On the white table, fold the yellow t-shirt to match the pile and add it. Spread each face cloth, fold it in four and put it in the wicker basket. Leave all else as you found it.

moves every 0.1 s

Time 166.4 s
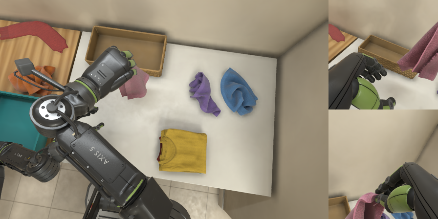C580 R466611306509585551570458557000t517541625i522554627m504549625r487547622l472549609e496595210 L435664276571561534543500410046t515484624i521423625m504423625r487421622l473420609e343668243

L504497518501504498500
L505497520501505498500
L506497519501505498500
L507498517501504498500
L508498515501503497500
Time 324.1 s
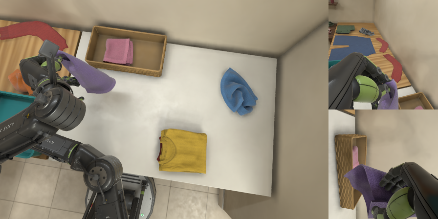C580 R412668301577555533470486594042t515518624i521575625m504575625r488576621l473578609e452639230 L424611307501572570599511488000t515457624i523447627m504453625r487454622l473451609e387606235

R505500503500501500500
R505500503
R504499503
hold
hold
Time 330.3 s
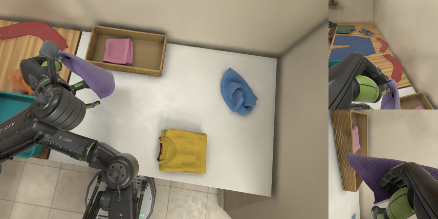C580 R428669297580555523481486597042t515518624i521575625m504575625r488576621l473578609e465640232 L424612307501572570599511488000t515457624i523447626m504454625r487454622l473451609e387606235

hold
hold
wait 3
R500499498
hold
R501499497500499500500
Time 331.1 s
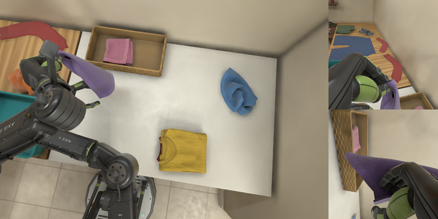C580 R428669297580555523481486597042t515518624i521575625m504575625r488576621l473578609e465640232 L424611307501572570599511488000t515457624i523447626m504454625r487454622l473451609e387606235

R502499495500497498500
R503499493501496497500
R504499492501496497500
R504500492501496497500
R504500493501496496500
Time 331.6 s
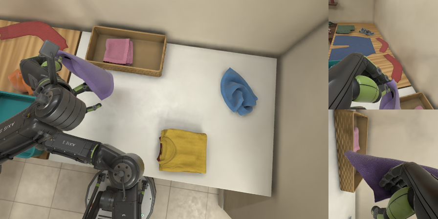C580 R429669294581551529474486596042t515518624i521575625m504575625r488576621l473578609e469640232 L424611307501572570599511488000t515457624i523447626m504454625r487454622l473451609e387606235

R503499493501496496500
R503499493501496497500
R503499494501497498500
R501499496500499499500
R500499498
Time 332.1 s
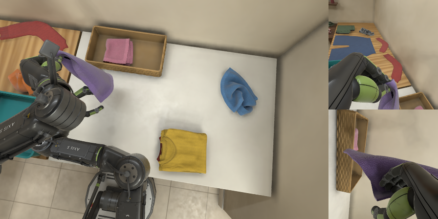C580 R431669292581547535468486594042t515518624i521575625m504575625r488576621l473578609e473639232 L424611307501572570599511488000t515457624i523447626m504454625r487454622l473451609e387606235

hold
hold
hold
hold
hold
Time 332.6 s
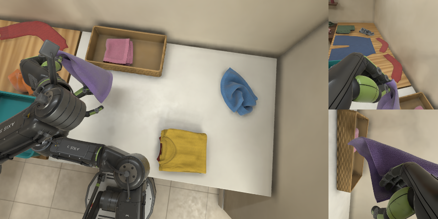C580 R431669292581547535468486594042t515518624i521575625m504575625r488576621l473578609e473639232 L424611307501572570599511488000t515457624i523447626m504454625r487454622l473451609e387606235

hold
hold
hold
hold
hold
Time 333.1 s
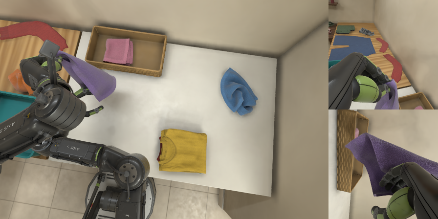C580 R431669292581547535468486594042t515518624i521575625m504575625r488576621l473578609e473639232 L424611307501572570599511488000t515457624i523447626m504454625r487454622l473451609e387606235

hold
hold
hold
hold
hold
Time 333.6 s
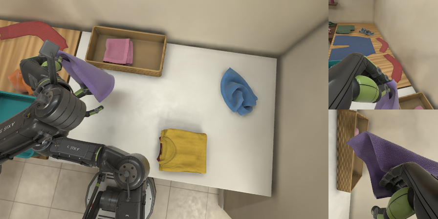C580 R431669292581547535468486594042t515518624i521575625m504575625r488576621l473578609e473639232 L424611307501572570599511488000t515457624i523447626m504454625r487454622l473451609e387606235

hold
hold
hold
hold
hold
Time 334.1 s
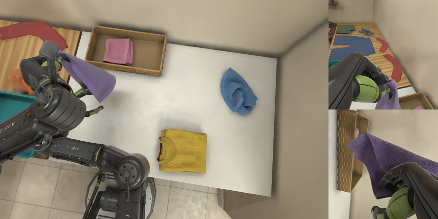C580 R431669292581547535468486594042t515518624i521575625m504575625r488576621l473578609e473639232 L424611307501572570599511488000t515457624i523447626m504454625r487454622l473451609e387606235

hold
hold
hold
hold
hold
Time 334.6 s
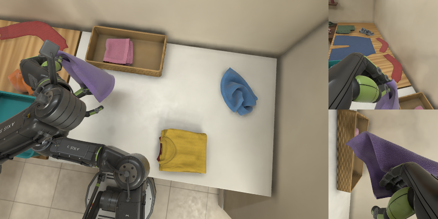C580 R431669292581547535468486594042t515518624i521575625m504575625r488576621l473578609e473639232 L424611307501572570599511488000t515457624i523447626m504454625r487454622l473451609e387606235

hold
hold
hold
hold
hold
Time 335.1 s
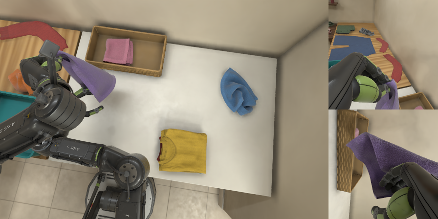C580 R431669292581547535468486594042t515518624i521575625m504575625r488576621l473578609e473639232 L424611307501572570599511488000t515457624i523447626m504454625r487454622l473451609e387606235

hold
hold
hold
hold
R502499499501498495500
R504500499502495490500e505506500
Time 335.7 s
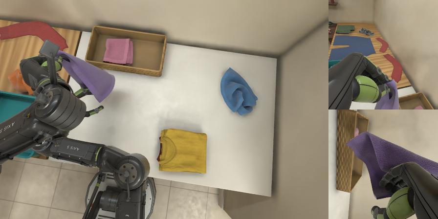C580 R431669292582544536467487593042t515518624i521575625m504575625r488576621l473578609e473639232 L424611307501572570599511488000t515457624i523447626m504454625r487454622l473451609e387606235

R505500499503494488500e507512500
R505500499503495488500e506509500
R505499499503495488500e505506500
R504499500503494488500
R505500500504494488500
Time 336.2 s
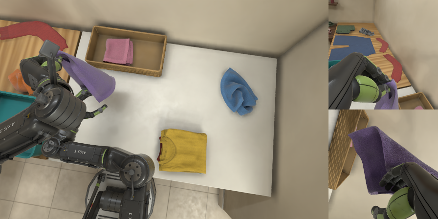C580 R434669293585524547454490588042t515518624i521575625m504575625r488576621l473578609e476643232 L424612307501572570599511488000t515457624i523447626m504454625r487454622l473451609e387606235

R505497500505494488500
R505499500504494489500
R505499500504495490500
R503499500503497493500
hold
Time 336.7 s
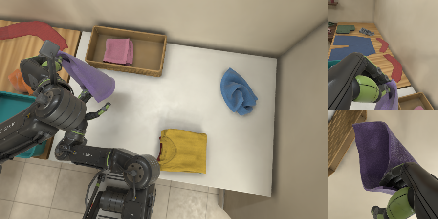C580 R436668293583504555445493583042t515518624i521575625m504575625r488576621l473578609e480641231 L424611307501572570599511488000t515457624i523447626m504454625r487454622l473451609e387606235

hold
hold
hold
hold
hold
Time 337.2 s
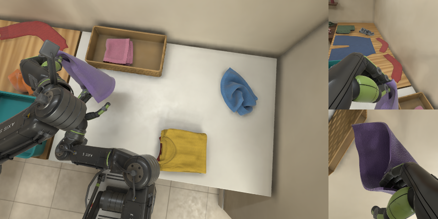C580 R436668294583503556445493583042t515518624i521575625m504575625r488576621l473578609e479641231 L424611307501572570599511488000t515457624i523447626m504454625r487454622l473451609e387606235

hold
R499498499
hold
hold
hold
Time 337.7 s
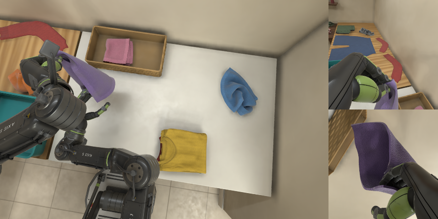C580 R436668294583503556445493583042t515518624i521575625m504575625r488576621l473578609e479641231 L424611307501572570599511488000t515457624i523447626m504454625r487454622l473451609e387606235

hold
hold
hold
hold
hold
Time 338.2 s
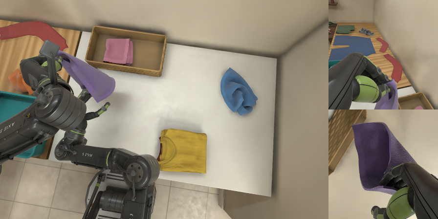C580 R436668294583503556445493583042t515518624i521575625m504575625r488576621l473578609e479641231 L424611307501572570599511488000t515457624i523447626m504454625r487454622l473451609e387606235

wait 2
R499499499t500505500i500495500m500495500r500495500l500495500
hold
R498499499t500505500i500495500m500495500r500495500l500495500
R498499498t500504500i500495500m500495500r500495500l500495500
R498499498t500504500i500495500m500495500r500495500l500495500
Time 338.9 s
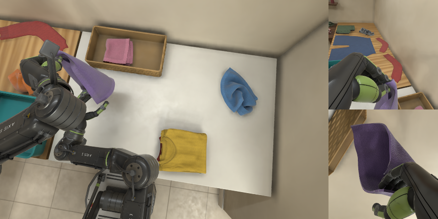C580 R435668293583503556445493583029t515525625i521568625m504568625r488569621l472570609e479641231 L424611307501572570599511488000t515457624i523447626m504454625r487454622l473451609e387606235

Rt500504500i500495500m500495500r500495500l500495500
R498499499t500505500i500495500m500495500r500495500l500495500
Rt500505500i500495500m500495500r500495500l500495500
Rt500505500i500495500m500495500r500495500l500495500
Rt500505500i500495500m500494500r500495500l500495500
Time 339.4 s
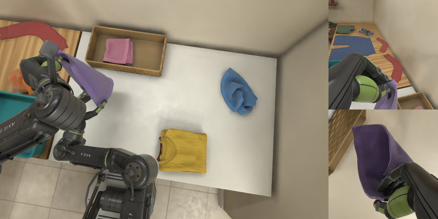C580 R435668293583503556445493583014t515532625i521560625m504560626r488561622l472562609e478641232 L424611307501572570599511488000t515457624i523447626m504454625r487454622l473451609e387606235

Rt500505500i500495500m500494500r500495500l500495500
Rt500505500i500495500m500494500r500495500l500495500
Rt500505500i500495500m500494500r500495500l500495500
Rt500505500i500494500m500494500r500495500l500495500
Rt500506500i500494500m500494500r500495500l501494500
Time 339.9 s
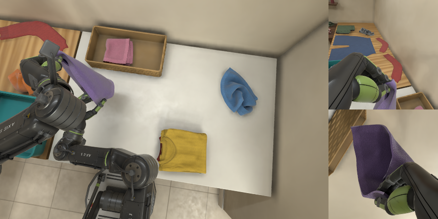C580 R435668293583503556445493583002t515536625i521554626m504552626r488553622l472554609e478641232 L424611307501572570599511488000t515457624i523447626m504454625r487454622l473451609e387606235

Rt500507499i500493498m500494499r500495500l501494500
Ri500495499m500497499r500494500
Rt502526490i499486494m501492495r500496500
Rt505543477i498477489m502487492
Rt508553465i496469483m502483490
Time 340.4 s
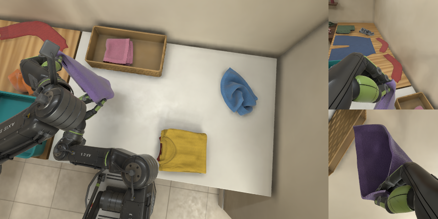C580 R435668293583503556445493583000t516539625i521553626m502550626r487548622l473549609e478641232 L424612307501572570599511488000t515457624i523447626m504454625r487454622l473451609e387606235

hold
hold
Rt507550466
hold
hold
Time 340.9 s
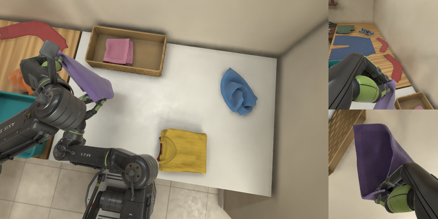C580 R435668293583503556445493583000t516540625i522553627m504550626r487548622l473549609e478641232 L424612307501572570599511488000t515457624i523447626m504454625r487454622l473451609e387606235

hold
hold
hold
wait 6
R500498498500499501500 L499499498500501500500
R500498497499499501500 L499499499500502500500
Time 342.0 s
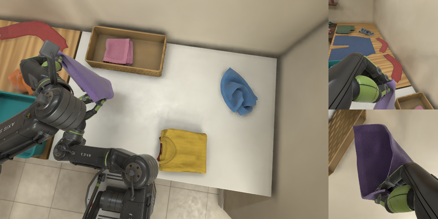C580 R435668293583504556444493583000t516540625i522554627m504550626r487548622l473549609e479641231 L424612307501572570599511487000t515457624i523447626m504453625r487454622l473451609e386606235

R500497496499498501500 L500499499500503500500
R500497495499498502500 L500499499500504500500
R501497494498498503500 L500499499500505500500
R501498494498498503500 L499499499499506500500e488495501
R501497494498497502500 L499499499499507500500
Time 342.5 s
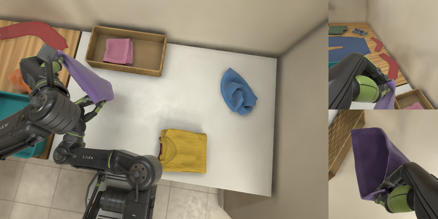C580 R435667292581508559442494581000t516540625i522554627m504551627r487548622l473549609e482640231 L425612307506572569597511480000t515457624i523447626m504453625r487454622l473451609e382605237

R501497493497497503500 L500499500500508500500e487495501
R501497492497497503500 L500500500499509501500
R502496492496496504500 L500500499499510501500
R502496491496496504500 L501500499499510500500
R502496491496496504500 L501500500499511501500
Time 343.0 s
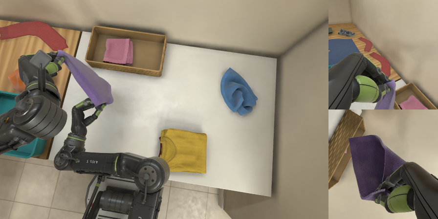C580 R435666288575518564436495577000t517540625i522554627m504551627r487548622l473549609e488639230 L425612307518573566592511462000t515457624i523447626m504453626r487454622l473451609e373604238

R502496490495496505500 L501500500499512501500
R503494490495495505500 L501501501499513501500
R503494489495495505500 L501501501499513501500
R503495489495495505500e515494494 L502501500499514501500
R503495489494496505500 L502501500499514501500e483501501
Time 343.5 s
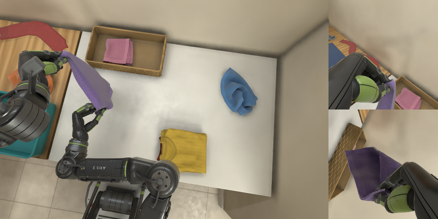C580 R437665283567530568430496571000t517540625i522554627m504550627r488547622l473549609e496637227 L426613308531575558580512441000t515457624i522447626m504453626r487454622l473451609e364605240

R503494489494496505500 L502501500499513502500
R504494489494495504500 L502501500499513502500
R504495490494495504500 L503502500499513501500e487510506
R504495490494496505500 L503502500499513501500
R504495490494496505500 L502501501500513502500
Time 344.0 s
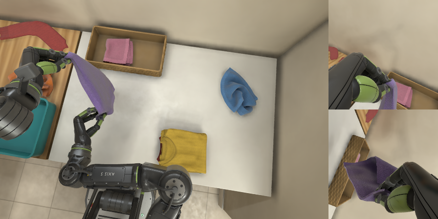C580 R438663278558543569424498565000t517540625i522554627m504550626r488547622l473549609e504635223 L428615308542577548563513424000t515457624i522447626m504452626r487454622l473451609e356608241

R504495489494496504500t506549467 L502502500500514502500
R504494489494496504500 L503501499499513502500
R504494490494496505500 L503502500499513502500
R505494490494496505500 L504502501500513502500
R505494490493496504500 L504503500500513502500
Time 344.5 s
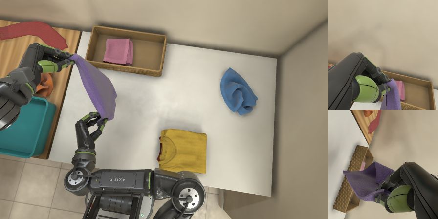C580 R440661273549555567420498560000t517541625i522554627m504550626r488547622l473549609e512634219 L430617309549579536542514410000t515456624i522447626m504452626r487454622l473451609e351612242

R504494490493496504500 L503503500500513502500
R504494491493496504500 L504503500500513502500
R505495491493496504500 L504503500500513502500
R505494491493496504500 L504504500500513503500
R505494491493496504500 L504504500500513503500
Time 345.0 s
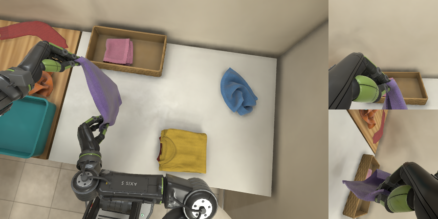C580 R443659268539567563415500553000t517541625i522554627m504550626r488547622l473549609e519633213 L433619309552582523518515403000t515456624i522447626m504452626r487454622l473451609e348616244

R505494491493496503500 L505503499500513503500
R505494491493496503500 L506504499500513503500
R505493492493496504500 L506504500501513503500
R505493492493496504500 L506505500501513503500
R505493492493497503500 L507505499501512503500e505504502
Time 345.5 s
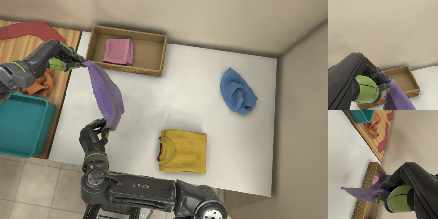C580 R445656263530577556412501547000t517541625i522555627m504550626r488547622l473549609e525632208 L436622309551585511493516402000t515456624i522447626m504452626r487454622l473451609e349619245

R505494492493497503500 L507505499501512503500e505503501
R505494493493496503500 L507505499502512503500
R505493493493496503500e507497492 L507506499502512503500
R505493493492497503500 L508505498502512503500
R505493493492497503500 L508506498502512504500
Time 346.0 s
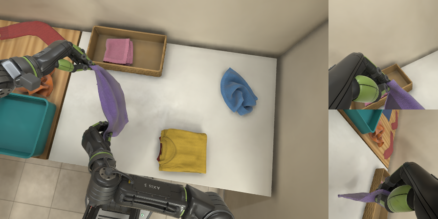C580 R448653260523586547409502541000t517541625i522555627m504549626r488547622l473549609e528631204 L440626308547588502471518406000t515455623i522448626m504452626r487454622l473451609e352621246

R505493493493497502500 L508506498502512504500
R505493493493496502500 L509506498503512504500
R505494493492496503500 L510507498503511504500
R505494493492497503500 L512508497503511504500
R505494493492497502500 L512508497504511504500e514500501
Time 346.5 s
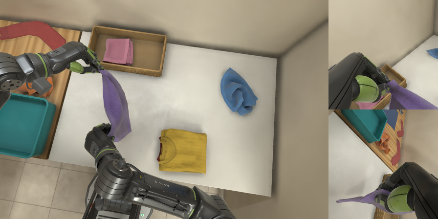C580 R451651256516592535406503535000t517541625i522555627m504549626r488547622l473549609e530631202 L446630308540592496450518415000t515455623i522448626m504452626r487454622l473451609e359624247

R505493493492497501500 L513508497505511505500t508456469e514499499
R505494494492497501500 L513508497505511505500
R504494494493497502500 L514509496505511504500
R504495494493498502500 L514509496505510503500
R504495495493498501500 L513508496505509503500
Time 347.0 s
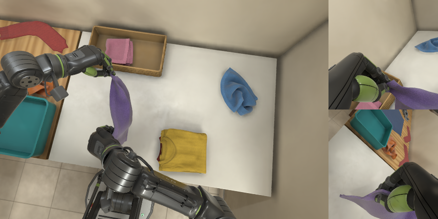C580 R454648253511597523404504529000t517541625i522554627m504549626r488547622l473549609e530631202 L453636307531595497432520429000t515454623i523448626m503451626r487454622l473451609e367625247

R503495495493498501500 L512508496505508503500
R502494495494498501500 L512508496505507503500
R502495496495498501500 L511507496505506502500
R502496496495498500500 L511507496505505502500
R502497496495498500500 L510506496504504502500
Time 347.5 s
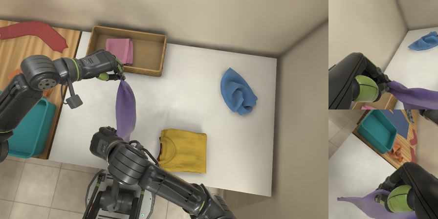C580 R456646250509599512403506525000t517541625i522554627m504549626r488547622l473549609e530631203 L460640306526596502423522440000t515454623i523448626m503451626r487454622l473451609e373627247

R501496497496499500500 L509506496504504501500
R501497498497499500500 L508505496504504501500
R501497498497499500500 L506504497503503501500
L505503498503502501500
R500498498498500500500 L504502498502502500500
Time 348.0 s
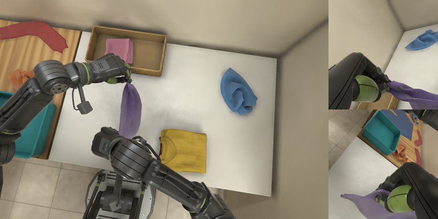C580 R457645249509599506403507523000t517542625i522554627m504549626r488547622l473549609e529631203 L464643305524597506419524446000t515454623i523448626m503451626r487454622l473451609e376628247

hold
L499499499
hold
hold
hold
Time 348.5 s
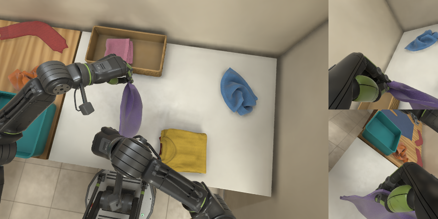C580 R457645249508600505403507523000t517542625i522554627m504549626r488547622l473549609e529631203 L465644305524597507419524447000t515454623i523448626m503451626r487454622l473451609e376628247

hold
R498499499
hold
hold
hold
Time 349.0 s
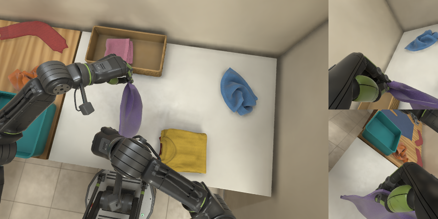C580 R457645249508600505403507523000t517542625i522554627m504549626r488547622l473549609e529631203 L466644305524597507419524447000t515454623i523448626m503451626r487454622l473451609e376628247

hold
hold
hold
hold
hold
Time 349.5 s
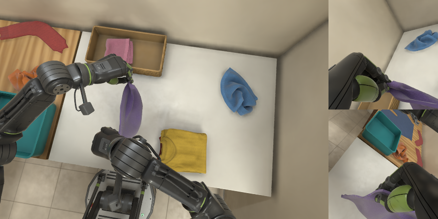C580 R457645249508600505403507523000t517542625i522554627m504549626r488547622l473549609e529631203 L466644305524597507419524447000t515454623i523448626m503451627r487454622l473451609e376628247

hold
hold
hold
hold
hold
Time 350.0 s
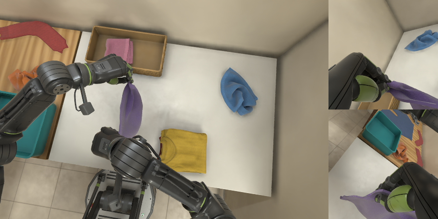C580 R457645249508600505403507523000t517542625i522554627m504549626r488547622l473549609e529631203 L466644305524597507419524447000t515454623i523448626m503451626r487454622l473451609e376628247

hold
hold
hold
hold
hold
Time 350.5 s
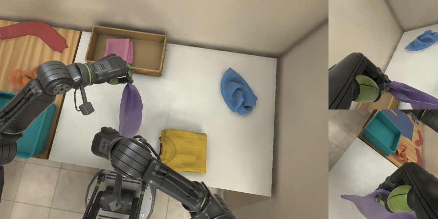C580 R457645249508600505403507523000t517542625i522554627m504549626r488547622l473549609e529631203 L466644305524597507419524447000t515454623i523448626m503451626r487454622l473451609e376628247

hold
hold
hold
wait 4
R502500498501499500500 L502500498
R505500497 L506500497
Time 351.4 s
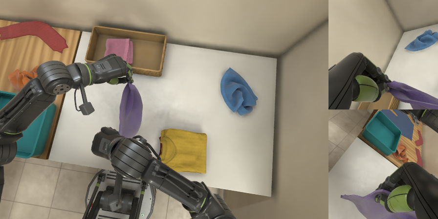C580 R457645249508599505403507522000t517542625i522554627m504549626r488547622l473549609e529631203 L466644304524597507419524447000t515454623i523448626m503451626r487454622l473451609e377628247

R509501497502499499500e506500492 L509501497e512496498
R511502496 L511502497e511495496
R512502496502499498500 L512502497501500500500e513495496
R513503496502498498500 L513503497e514495495
R512505496502498498500 L512505497e514496495
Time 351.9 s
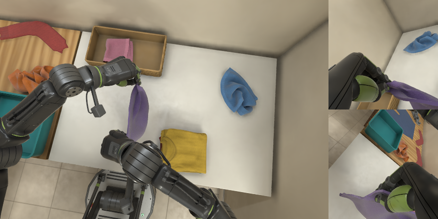C580 R464647248510599509402508520000t517542625i522554627m504549626r488547622l473549609e533632198 L473646303524597507419524447000t515454623i523448626m503451626r487454622l473451609e383626245

R511507496502498498500 L510507497
R506508497502499498500 L507508497
R501509499501500498500 L502510498
R494513500500500497500 L495513499500501500500
R488516501499500496500 L489516501500502500500
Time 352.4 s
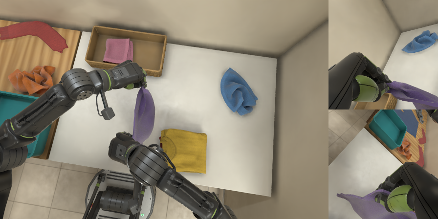C580 R467653247514598512403511519000t517542625i522554627m504549626r488547622l473549609e535634196 L476651303524597507418524447000t515454623i523448626m503451626r487454622l473451609e384628245

R483518502499500496500 L484518502500503500500
R481519502499500496500 L481519501500503500500
R480518502 L480518501500503499500
R481517502500500498500 L481517501500503499500
R481516502500500498500 L481516501500503500500
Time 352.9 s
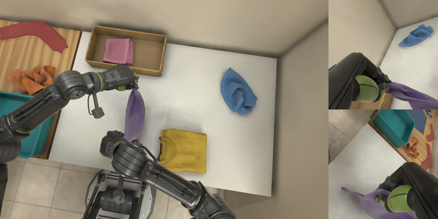C580 R458663249520598510403517519000t517542625i522554627m504549626r488547622l473549609e531636202 L467662305525597506416525452000t515454623i523448626m503451627r487454622l473451609e373635248

R481515502 L481515502
R481515502500500499500e489501512 L481513502500502500500
R480514502500500498500 L480514502499503500500
R480513502 L480513501499503500500
R480513502 L480513501500503500500
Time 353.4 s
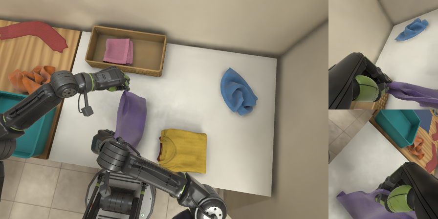C580 R448671250522597510404520519000t517542625i522554627m504549626r488547622l473549609e525638209 L457670306524597504414524455000t515454623i523448626m503451627r487454622l473451609e364641250

R480514503 L480513502
R481514503500500499500 L480514502500502500500
R481514502 L481514502500503500500
R481514502 L481514502500503500500
R482515502 L481514502500503500500
